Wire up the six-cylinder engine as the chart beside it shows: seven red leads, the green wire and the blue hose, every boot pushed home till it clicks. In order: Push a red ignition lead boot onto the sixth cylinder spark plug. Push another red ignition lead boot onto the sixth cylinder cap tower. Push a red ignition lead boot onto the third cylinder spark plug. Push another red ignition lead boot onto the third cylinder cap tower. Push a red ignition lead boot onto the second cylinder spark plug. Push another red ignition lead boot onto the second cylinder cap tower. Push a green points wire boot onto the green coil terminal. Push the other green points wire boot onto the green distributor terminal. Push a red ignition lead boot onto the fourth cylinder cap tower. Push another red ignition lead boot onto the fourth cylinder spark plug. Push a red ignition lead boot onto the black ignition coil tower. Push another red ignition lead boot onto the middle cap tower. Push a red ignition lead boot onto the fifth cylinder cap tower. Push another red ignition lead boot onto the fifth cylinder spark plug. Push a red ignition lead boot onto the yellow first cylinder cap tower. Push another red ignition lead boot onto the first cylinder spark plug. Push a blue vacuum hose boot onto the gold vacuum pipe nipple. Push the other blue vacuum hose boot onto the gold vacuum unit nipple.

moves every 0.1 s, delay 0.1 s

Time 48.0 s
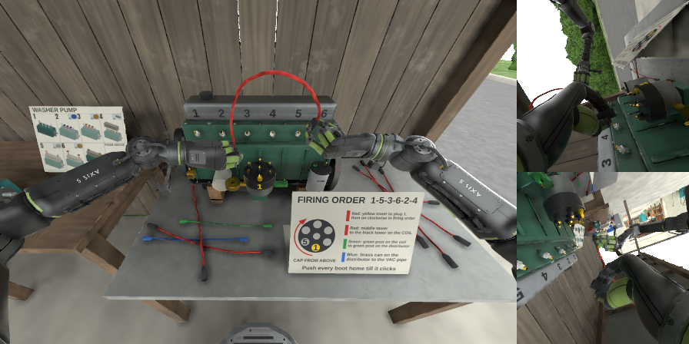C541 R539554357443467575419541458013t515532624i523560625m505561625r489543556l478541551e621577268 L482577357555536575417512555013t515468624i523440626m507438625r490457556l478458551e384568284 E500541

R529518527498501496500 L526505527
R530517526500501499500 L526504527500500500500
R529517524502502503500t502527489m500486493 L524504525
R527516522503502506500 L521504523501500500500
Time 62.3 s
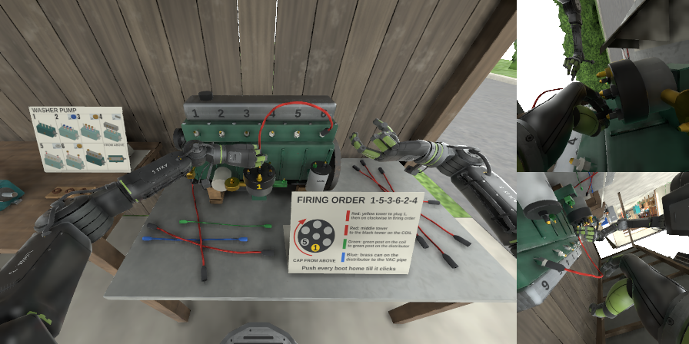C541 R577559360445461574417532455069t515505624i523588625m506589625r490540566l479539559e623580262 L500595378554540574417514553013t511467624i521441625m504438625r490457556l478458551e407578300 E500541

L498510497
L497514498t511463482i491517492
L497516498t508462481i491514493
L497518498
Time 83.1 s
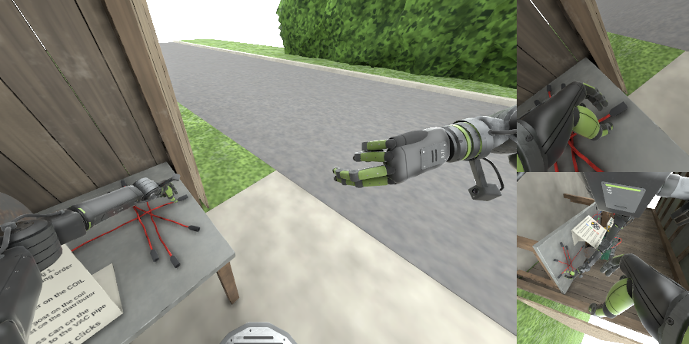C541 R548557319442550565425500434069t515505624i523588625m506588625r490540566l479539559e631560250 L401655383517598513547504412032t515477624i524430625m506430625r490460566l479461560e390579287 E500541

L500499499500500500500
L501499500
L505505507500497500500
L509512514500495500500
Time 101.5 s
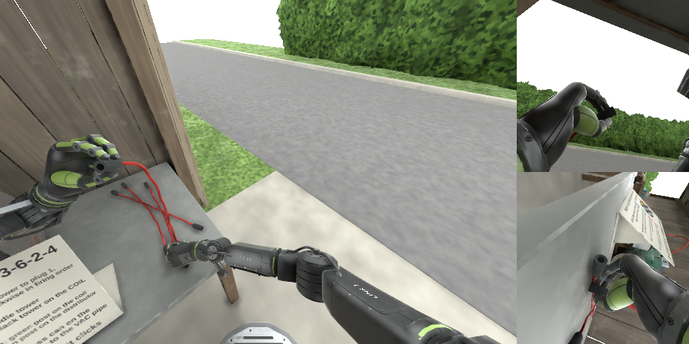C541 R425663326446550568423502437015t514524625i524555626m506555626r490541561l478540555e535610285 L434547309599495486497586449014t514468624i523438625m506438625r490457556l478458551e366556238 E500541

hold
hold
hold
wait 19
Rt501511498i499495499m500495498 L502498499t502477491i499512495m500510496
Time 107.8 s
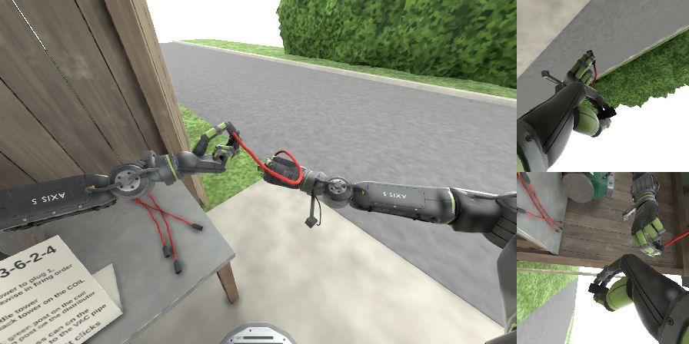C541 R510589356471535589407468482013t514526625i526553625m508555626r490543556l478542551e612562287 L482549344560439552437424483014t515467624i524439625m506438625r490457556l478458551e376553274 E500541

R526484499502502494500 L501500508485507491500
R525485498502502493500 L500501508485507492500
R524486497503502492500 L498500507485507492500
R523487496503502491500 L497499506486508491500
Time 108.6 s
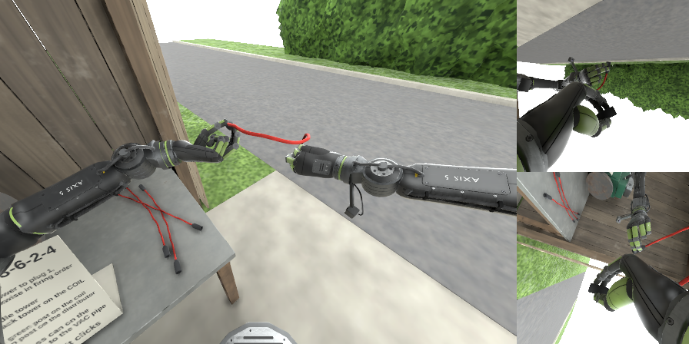C541 R531578354483533593401491486013t514526625i526552625m508555626r490543556l478542551e621541273 L480551352560451563423445531014t515467624i524439625m506438625r490457556l478458551e380573277 E500541

R511494495t506533488i493485493m499483491 L495500503488509494500
R507497496500500499500t504530488i494491496m504480488 L496499501491507495500t505473489m499513494
R504497498t500524491i496495499m504482491 L497498500494505496500
Rt501515494m500495498l500500499 L499499499497503498500
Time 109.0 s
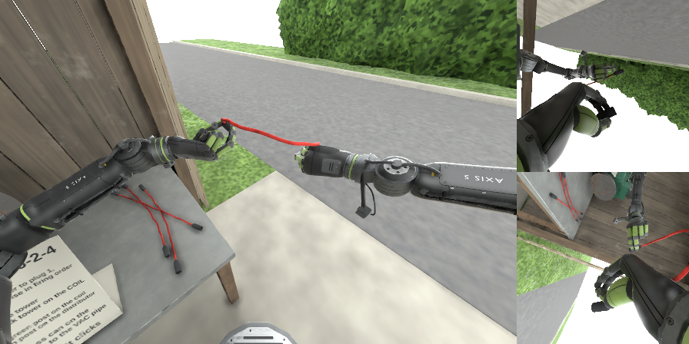C541 R535576353485532593401494486000t516539622i523547624m505542619r490543556l478542551e623538268 L478552353564457564423458548014t515467624i524439625m506438625r490457556l478458551e382575278 E500541

Rt501517493i497490496m500497500 L500499499
Rt499499503i502498500m501504505r500497510l501497509
Rl501497509
Rt499502501
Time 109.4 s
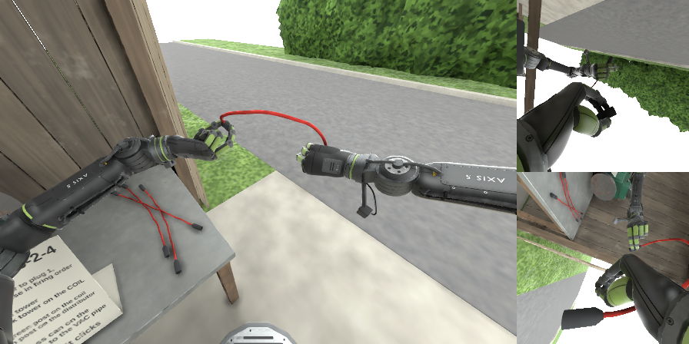C541 R535576353485532593401494486000t516538624i523548625m506544623r490541561l479540555e623538268 L478551353564457563424460551014t515467624i524439625m506438625r490457556l478458551e382576278 E500541

Rt499506500
Rt499507500
Rt499503499i499503500m500505500
Rm500505500
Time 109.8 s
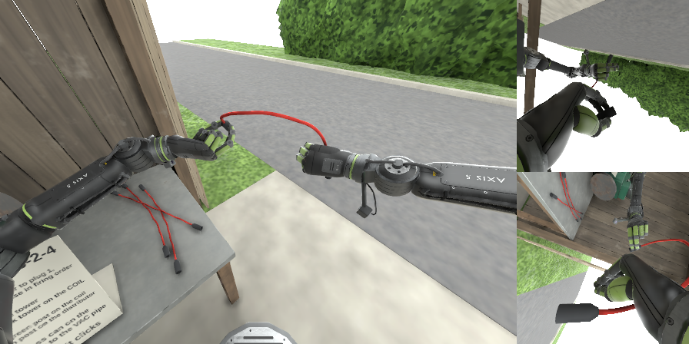C541 R535576353485532593401494486000t516539626i525548625m506546625r490540566l479539559e623538268 L478551353564457563424460550014t515467624i524439625m506438625r490457556l478458551e382576278 E500541

hold
Rt499505498i500501500m500501500
Rt500507498i500500499m500499500r500500498l500500498
Rm500498499r500500497
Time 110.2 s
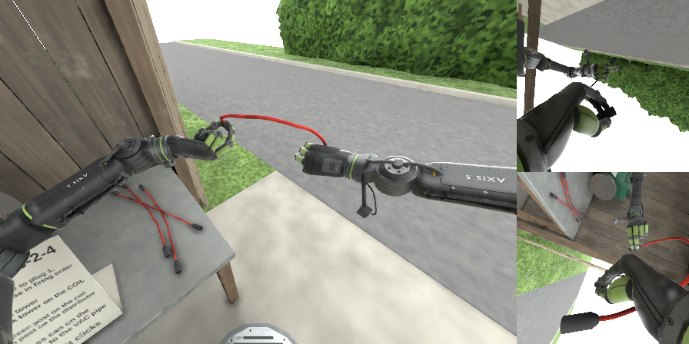C541 R535576353485532593401494486000t515539625i523548625m506550625r490540566l479539559e623538268 L478551353564457563424460550014t515467624i524439625m506438625r490457556l478458551e382576278 E500541

Rt501507498r500500497l501500497
Rt501506498r500501498l501501498
Rm500499500r500501498
hold
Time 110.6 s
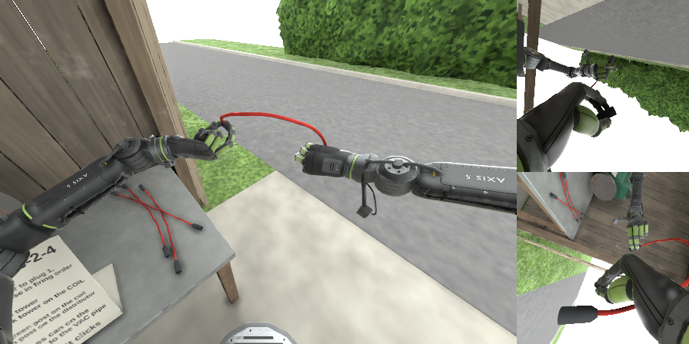C541 R535576353485532593401494486000t515540625i523548625m506549625r490541562l479540556e623538268 L478551353564457563424460550014t515467624i524439625m506438625r490457556l478458551e382576278 E500541

Rl500500499
hold
Ri501501500
hold
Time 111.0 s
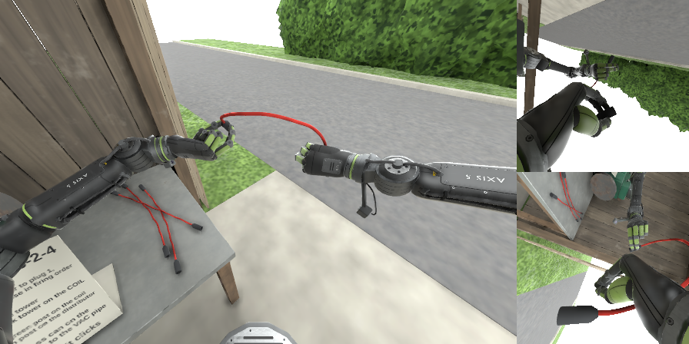C541 R535576353485532593401494486000t515540625i523548625m506549625r490541561l479540555e623538268 L478551353564457563424460550014t515467624i524439625m506438625r490457556l478458551e382576278 E500541

hold
Rt500505498i500502500
Rl500500501
Rr500500501
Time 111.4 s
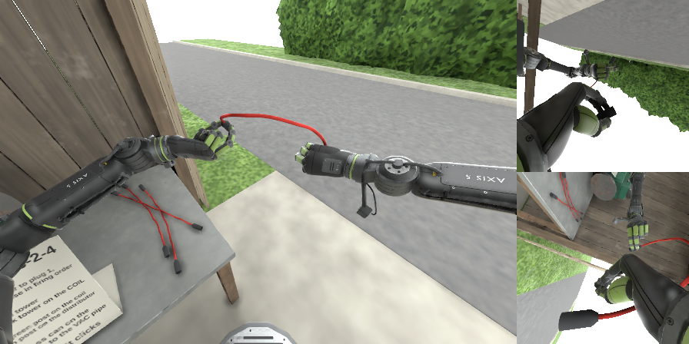C541 R535576353485532593401494486000t515539624i523548625m506549625r490541561l479540555e623538268 L478551353564457563424460550014t515467624i524439625m506438625r490457556l478458551e382576278 E500541

Rr499500500
Rl500500499
Rr500500499 Lt503473489
hold
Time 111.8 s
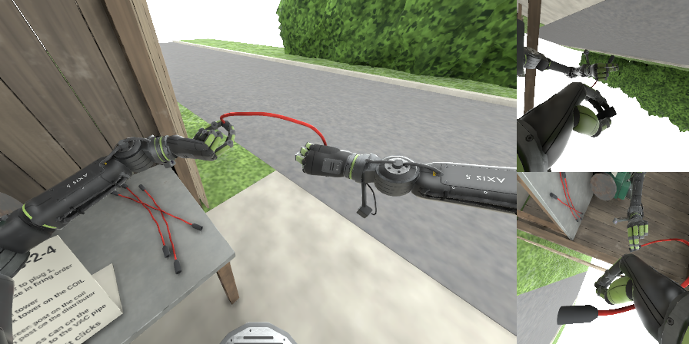C541 R535576353485532593401494486000t514539624i523548625m506549625r490541561l478540556e623538268 L478551353564457563424460550014t515467624i524439625m506438625r490457556l478458551e382576278 E500541

hold
hold
hold
hold
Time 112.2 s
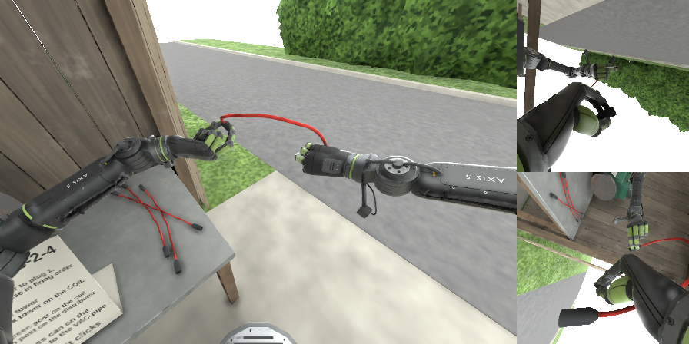C541 R535576353485532593401494486000t514539624i523548625m506549625r490541561l478540555e623538268 L478551353564457563424460550014t514467624i524439625m506438625r490457556l478458551e382576278 E500541

hold
hold
R500499496t500504499i501504501m500501500 L500495498495502499500t504475490i498513495
R499500493t500495500i502512502m500510501r500500502l500500502 L499491497490504498500t504477491i498512496m499512495
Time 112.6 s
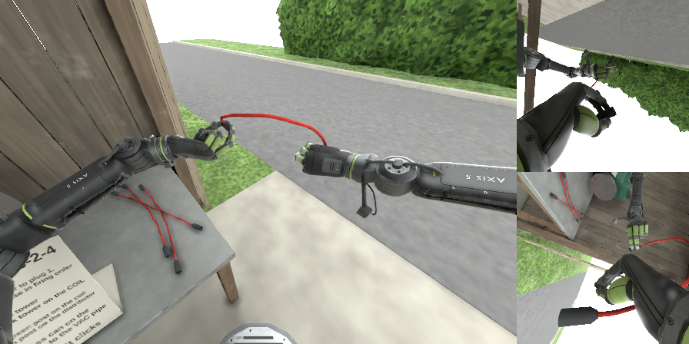C541 R535576353485532593401494486000t514539624i523548625m506549625r490541561l478540555e623538268 L478551353564457563424461551014t514467624i524439625m506438625r490457556l478458551e382576278 E500541

R497502492t500485500i503522502m500516500r500501503l501499503 L498489496487505497500t504478492i498511496m500511495
R495504492t500483500i501518500m500519500r500501503 L497488494484505496500t504479492
R493506492i500515499m500513500r500500502l501499503 L496488493483506496500m500510495
R491507493t501495500i499507498r500500502l500500502 L496489492483506496500t503480493i499510497
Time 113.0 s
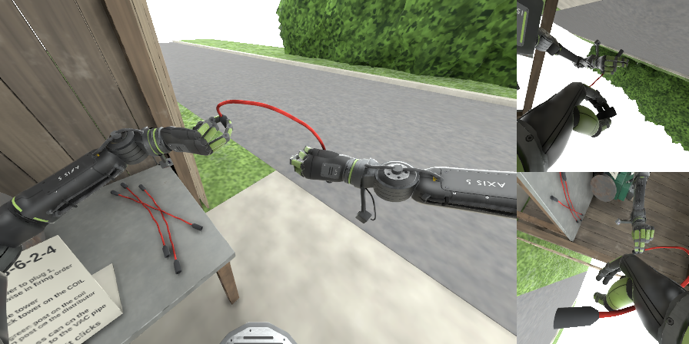C541 R533578350485532593401494486026t514525624i525566626m506567625r490542564l479539558e623539267 L477547352567468567426477563014t515468624i523439625m507438625r490457556l478458551e381572279 E500541

R489509493r500499501 L495490492483506496500
R488511494r500499501 L494490490484505496500m499510496
R487512494500499501500 L493490489484505496500
R486513494501497502500 L493490489483506496500
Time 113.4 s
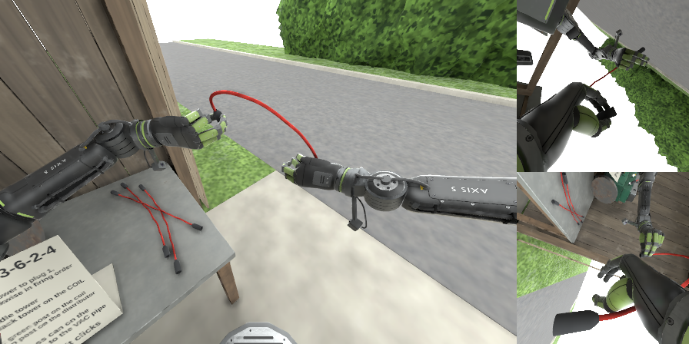C541 R529582348485532593401494486034t515522624i524571625m506571625r490540566l479539560e622540271 L475544348572481567431498572014t514468624i524439625m507438625r490457556l478458551e380568278 E500541

R485514495501496503500 L492491489483506496500t504480493
R485515496501495503500 L492491489483505496500
R484516495501495503500 L492491488483505496500
R483517495501495503500 L491491487483506495500
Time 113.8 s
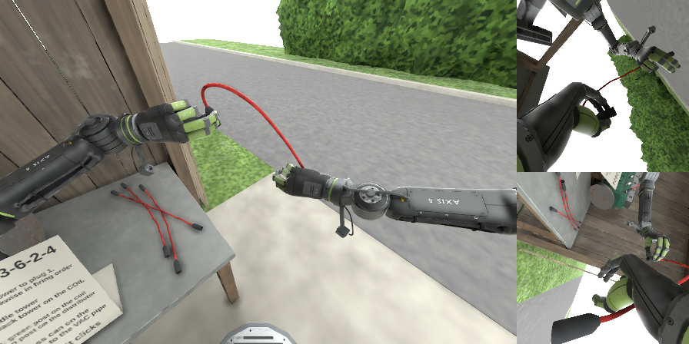C541 R522589346478530593403490480034t515523624i524571625m506571625r490540566l479539560e621549275 L472541344576495565438521575014t514468624i524439625m507438625r490457556l478458551e378566275 E500541

R482518495501494502500 L491491487484506495500
R481519495501493502500 L490491488483505495500
R480519495501493502500e489526510 L490491487483505495500
R479519494501493501500e489525509 L489492487483505496500
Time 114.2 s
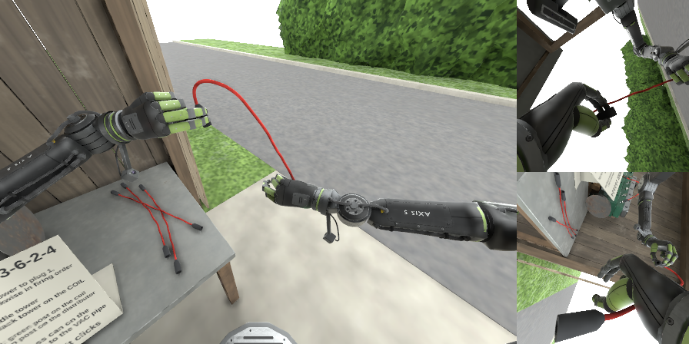C541 R513597344468528591405487471034t515523624i524571625m506571625r490540566l479539560e618560279 L468538339581505558446545571014t514468624i524439625m507438625r490457556l478458551e375564272 E500541

R478519494501493501500e488527508 L489492487483505496500
R479519495500493500500e488529506 L489492487483505495500
R479519494500492499500e487530504 L489492486483505495500
R478519493500492499500e486531503 L488492487484505495500
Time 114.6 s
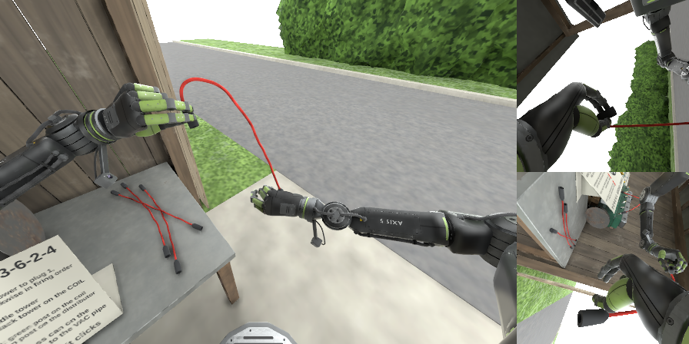C541 R504606342459528587409487461034t515523624i524571625m506571625r490540566l479539560e613572283 L463535333586514549455565561014t515468624i524439625m507438625r490457556l478458551e373562267 E500541

R478520493500491499500e484531501 L488491487484505495500
R478520493499491498500e483531501 L488492487483505495500
R477521494499491496500e480529502 L488492487483505495500
R476520492499490496500e479524504 L488492487483505495500t501480493m499507496
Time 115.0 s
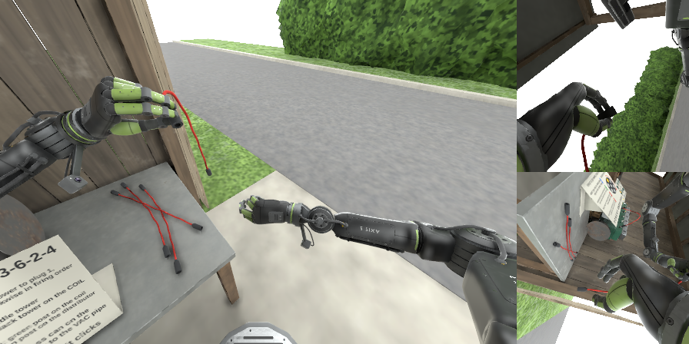C541 R493615340449530581414489450034t515523624i524571625m506571625r490540566l479539560e607584284 L457532327590519539464582545014t517468624i524439625m507440624r490457556l478458551e370560261 E500541

R477518492499490496500 L487492487484505495500
R478518493498490495500 L487492487484505495500
R479517493497490494500 L487492487483505495500
R479516493497490493500 L487492488483505495500
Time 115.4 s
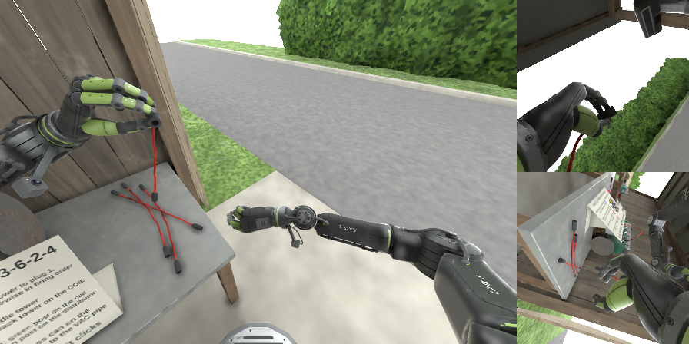C541 R483624337440536571422494437034t515523624i524571625m506571625r490540566l479539560e598593287 L451529322594520527473593525014t517468624i524438625m506440624r490457556l478458551e368558255 E500541

R480516492497490493500 L487492488484505494500t499480493m500507498
R480515493496490493500 L487492488484505494500
R481514493495490492500 L487492488484505495500
R482513493495489491500 L487492488484505495500
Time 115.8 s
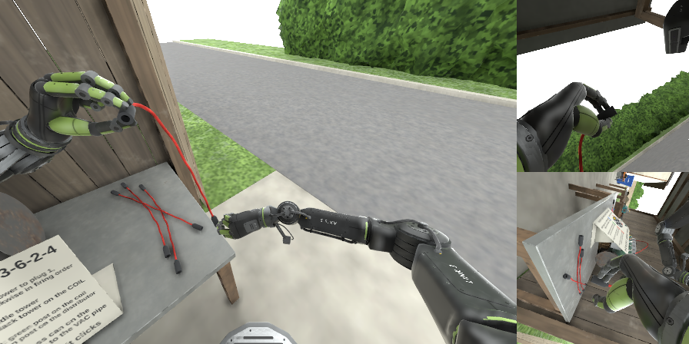C541 R473632334434546559432498427034t515523624i524571625m506571625r490540566l479539560e588593293 L445526317597517515482598502014t516468624i524439625m507439625r490457556l478458551e366556248 E500541

R483512494495489491500 L487493489484505494500
R483512495495490491500 L487493490483505494500
R485510496495491492500 L488493491484505494500
R487508497496493493500 L489494491484505494500
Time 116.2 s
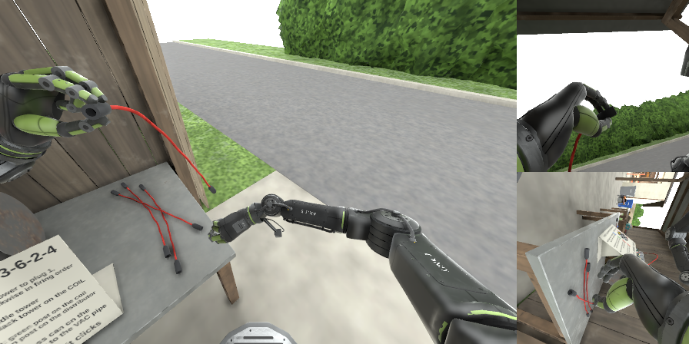C541 R466639331433559545444500417034t515523624i524571625m506571625r490540566l479539560e577592299 L439523312599511504490597478014t515468624i524439625m507439625r490457556l478458551e366554240 E500541

R490508497497496495500 L490495492484505494500
R492506498 L492496493485505494500
R496503500 L494498495487505495500
R499501500 L497502496490504496500
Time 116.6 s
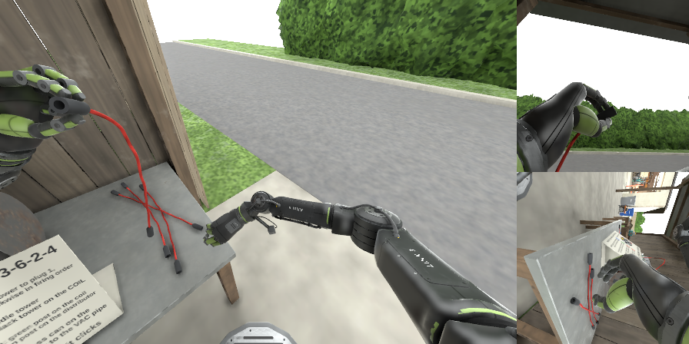C541 R461642330434565539449500414034t515523624i524571625m506571625r490540566l479539560e568591302 L435522309600502495496590456014t515468624i524439625m507439625r490457556l478458551e366551234 E500541

L499513498494502498500
L501525499498501499500
L501531499
L501532499
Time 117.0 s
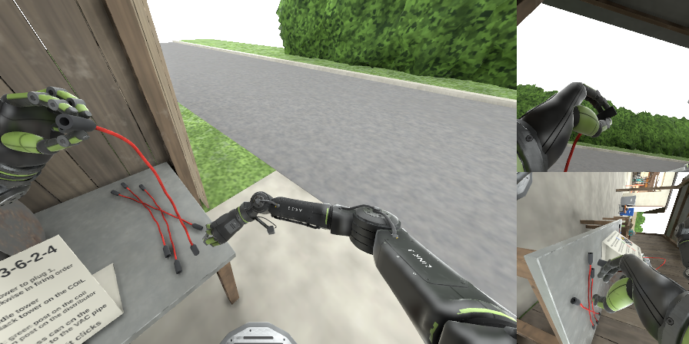C541 R461643331434565539449500414034t515523624i524571625m506571625r490540566l479539560e568591302 L434529309600498492498586449014t515468624i524439625m507439625r490457556l478458551e366551232 E500541

L501531499
L502528498
L502522498
L502516499
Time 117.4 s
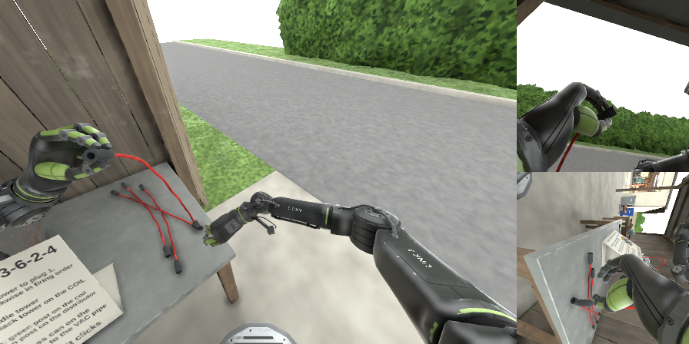C541 R461643331434565539449500414034t515523624i524571625m506571625r490540566l479539560e568591302 L434543308600498492498586450014t515468624i524439625m507439625r490457556l478458551e366552234 E500541

L501509499
L501505499
hold
hold
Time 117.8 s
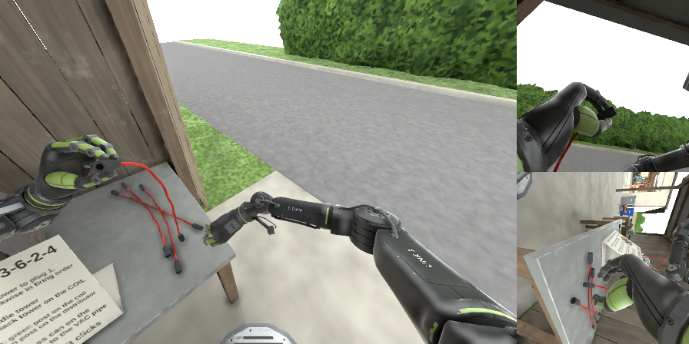C541 R461643331434565539449500414034t515523624i524571625m506571625r490540566l479539560e568591302 L434547309600498492497586450014t515468624i524439625m507439625r490457556l478458551e366552235 E500541

hold
hold
hold
hold
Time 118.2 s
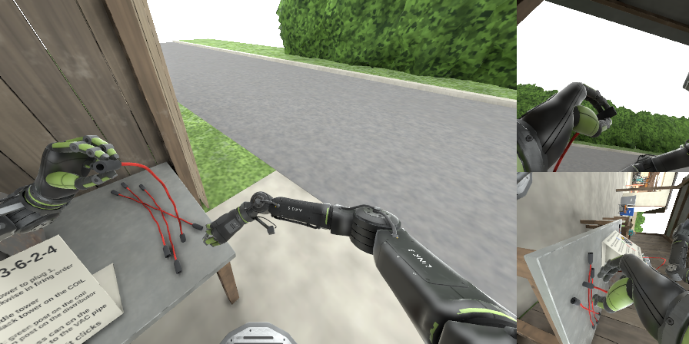C541 R461643331434565539449500414034t515523624i524571625m506571625r490540566l479539560e568591302 L434547309600498492497586450014t515468624i524439625m507439625r490457556l478458551e366552235 E500541

hold
hold
hold
hold
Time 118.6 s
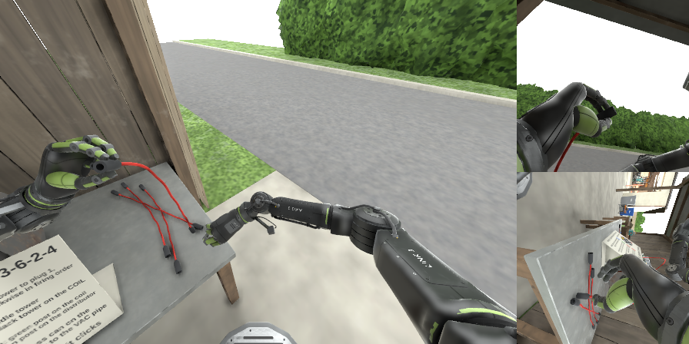C541 R461643331434565539449500414034t515523624i524571625m506571625r490540566l479539560e568591302 L434547309600498492497586450014t515468624i524439625m507439625r490457556l478458551e366552235 E500541

hold
hold
hold
hold
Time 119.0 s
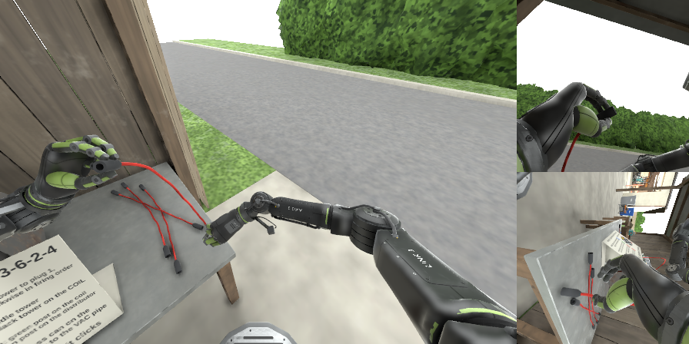C541 R461643331434565539449500414034t515523624i524571625m506571625r490540566l479539560e568591302 L434547309600498492497586450014t515468624i524439625m507439625r490457556l478458551e366552235 E500541

hold
hold
hold
hold
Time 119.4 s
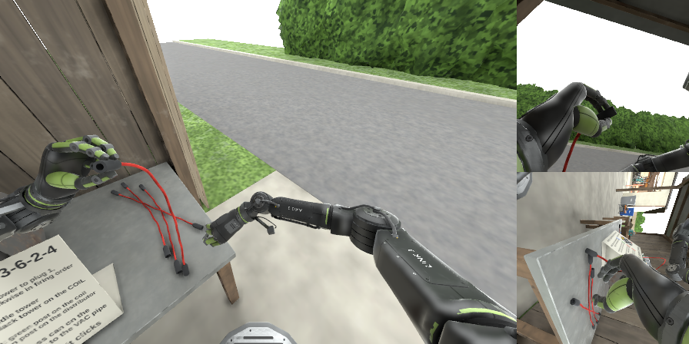C541 R461643331434565539449500414034t515523624i524571625m506571625r490540566l479539560e568591302 L434547309600498492497586450014t515468624i524439625m507439625r490457556l478458551e366552235 E500541

hold
hold
hold
hold
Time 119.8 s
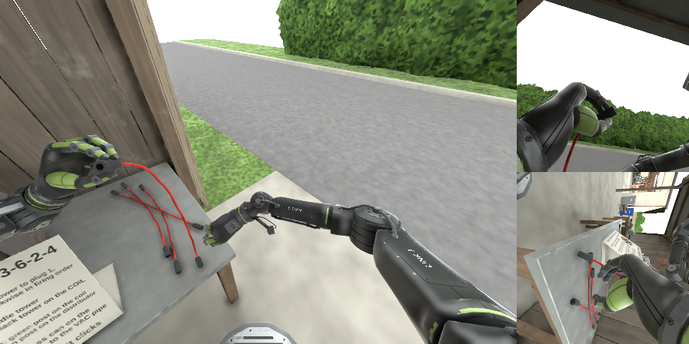C541 R461643331434565539449500414034t515523624i524571625m506571625r490540566l479539560e568591302 L434547309600498492497586450014t515468624i524439625m507439625r490457556l478458551e366552235 E500541

hold
hold
hold
hold
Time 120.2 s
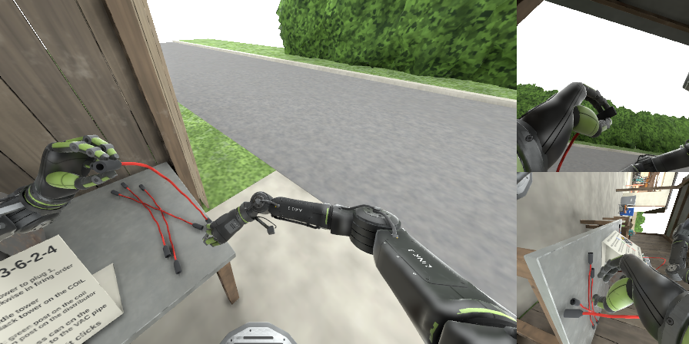C541 R461643331434565539449500414034t515523624i524571625m506571625r490540566l479539560e568591302 L434547309600498492497586450014t515468624i524439625m507439625r490457556l478458551e366552235 E500541

Lt500481494m499509496
hold
hold
hold
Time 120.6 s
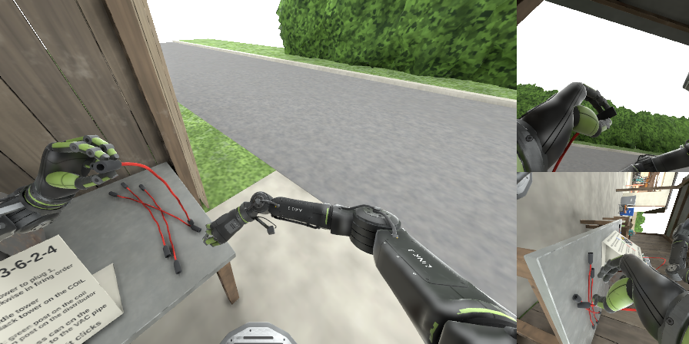C541 R461643331434565539449500414034t515523624i524571625m506571625r490540566l479539560e568591302 L434547309600498492497586450014t514468624i524439625m506439625r490457556l478458551e366552235 E500541

hold
hold
hold
hold
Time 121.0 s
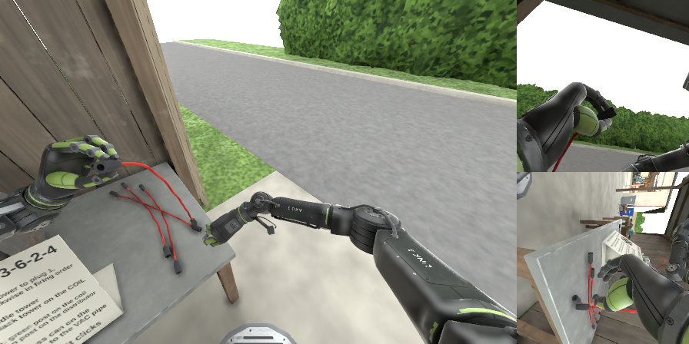C541 R461643331434565539449500414034t515523624i524571625m506571625r490540566l479539560e568591302 L434547309600498492497586450014t514468624i524439625m506439625r490457556l478458551e366552235 E500541

Lt502480493m500508496
hold
hold
hold
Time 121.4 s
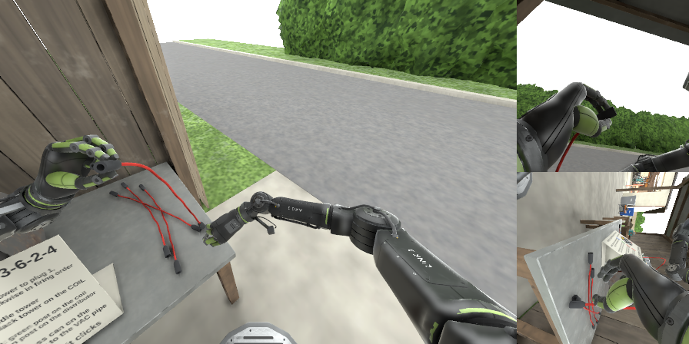C541 R461643331434565539449500414034t515523624i524571625m506571625r490540566l479539560e568591302 L434547309600498492497586450014t514468624i524439625m506439624r490457556l478458551e366552235 E500541

hold
hold
hold
hold
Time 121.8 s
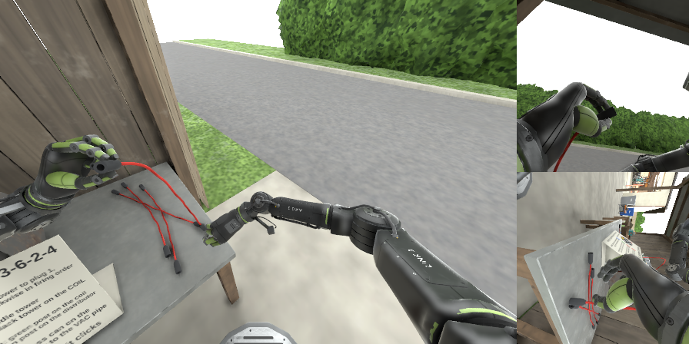C541 R461643331434565539449500414034t515523624i524571625m506571625r490540566l479539560e568591302 L434547309600498492497586450014t514468624i524439625m507439624r490457556l478458551e366552235 E500541

hold
hold
hold
hold
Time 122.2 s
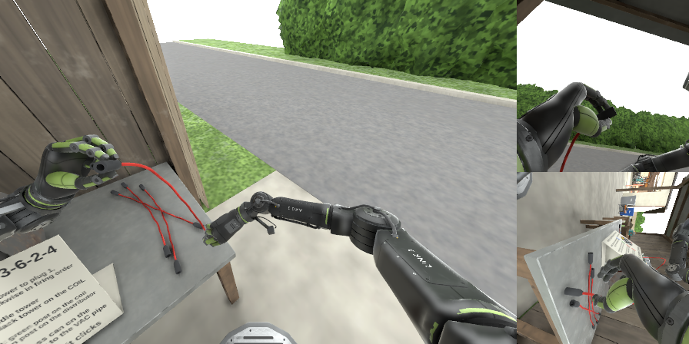C541 R461643331434565539449500414034t515523624i524571625m506571625r490540566l479539560e568591302 L434547309600498492497586450014t514468624i524439625m507439624r490457556l478458551e366552235 E500541

hold
hold
hold
hold
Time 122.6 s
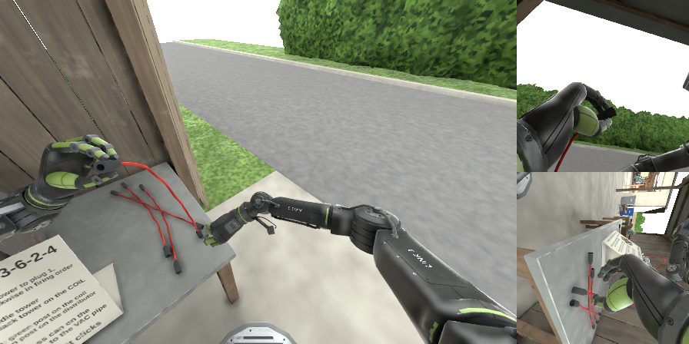C541 R461643331434565539449500414034t515523624i524571625m506571625r490540566l479539560e568591302 L434547309600498492497586450014t514468624i524439625m507439624r490457556l478458551e366552235 E500541

hold
hold
hold
hold
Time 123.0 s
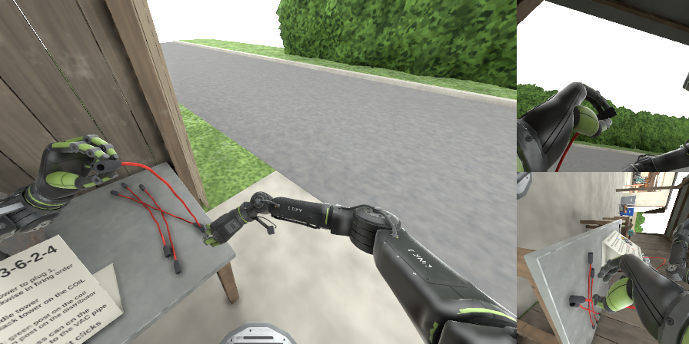C541 R461643331434565539449500414034t515523624i524571625m506571625r490540566l479539560e568591302 L434547309600498492497586450014t514468624i524439625m507439624r490457556l478458551e366552235 E500541

hold
hold
Lt503480493i498510496
hold
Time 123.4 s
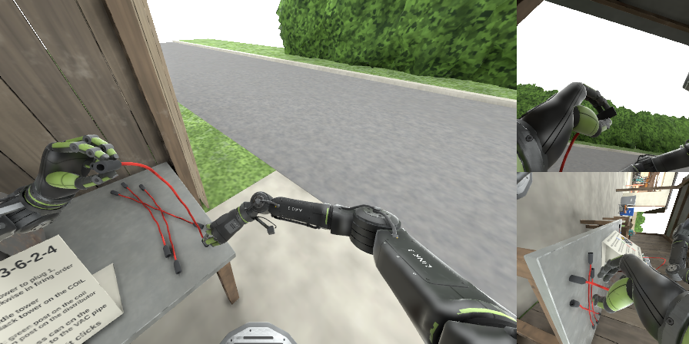C541 R461643331434565539449500414034t515523624i524571625m506571625r490540566l479539560e568591302 L434547309600498492497586450014t514468624i524439625m507439624r490457556l478458551e366552235 E500541

hold
hold
hold
hold
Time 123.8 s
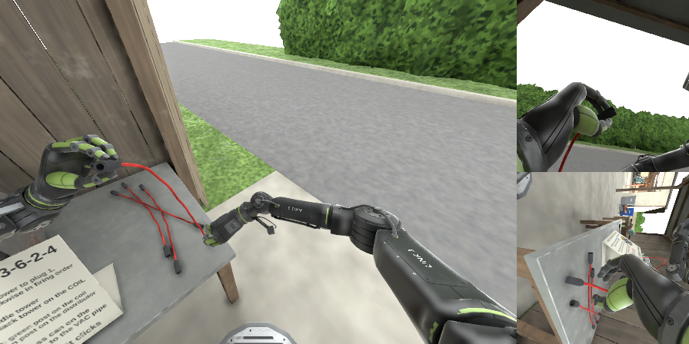C541 R461643331434565539449500414034t515523624i524571625m506571625r490540566l479539560e568591302 L434547309600498492497586450014t515469624i524439625m507439624r490457556l478458551e366552235 E500541

hold
hold
hold
Lm499507498
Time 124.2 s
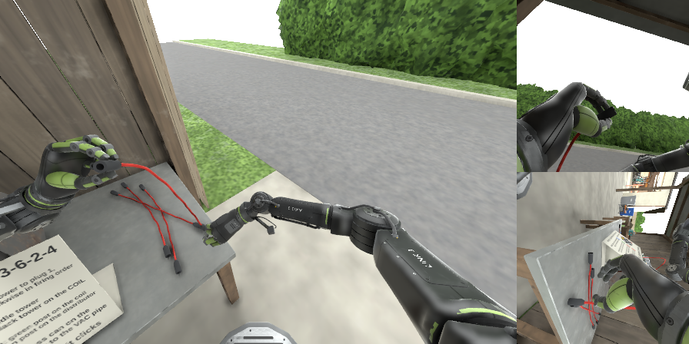C541 R461643331434565539449500414034t515523624i524571625m506571625r490540566l479539560e568591302 L434547309600498492497586450014t515469624i524439625m507439624r490457556l478458551e366552235 E500541

hold
hold
hold
hold
